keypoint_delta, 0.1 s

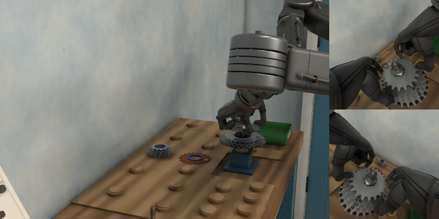R 220 392 1185, -13 97 -22, -90 -3 44, 27, tips 13 12 91, 13 66 92, 5 37 62, -9 34 56, -18 33 50. L 180 391 1120, 15 96 22, 78 2 -63, 27, tips 13 -12 90, 13 -66 92, 5 -37 63, -8 -34 56, -18 -33 50. Base. Camera 498, 0 28 96, 100 1 0

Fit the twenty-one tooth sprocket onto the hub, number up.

R498502497496500501504500498t512501499i501498499m500500501r500500499l500500500 L502502502497500505503500499t512499499i501503499m499500500r500500500l500501499 B500500500
